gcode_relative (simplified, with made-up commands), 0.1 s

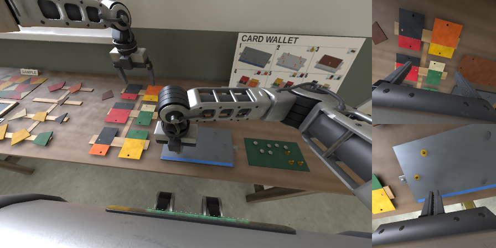R 288 49 44, 0 0 -100, -2 -100 0, 3. L 532 240 124, 0 0 -100, -1 -100 0, 106. Base. Head 5 54. Camera 113 7 434, 58 6 -81, 10 -100 0

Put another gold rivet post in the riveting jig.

T1 G91 G1 X-0.4 Y-0.5 Z-1.0 A0.0 B0.0 C0.0 S0.3
